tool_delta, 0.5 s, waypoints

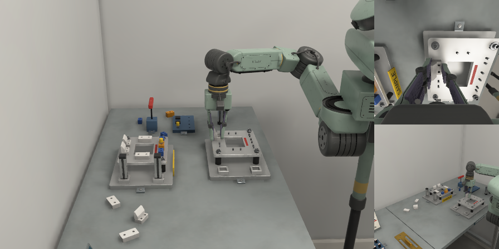R 94 595 1276, -1 100 0, 100 1 2, 21. Base. Camera 669, 0 40 92, 100 1 0

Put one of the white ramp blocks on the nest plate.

R500500500500500500510 B500500500
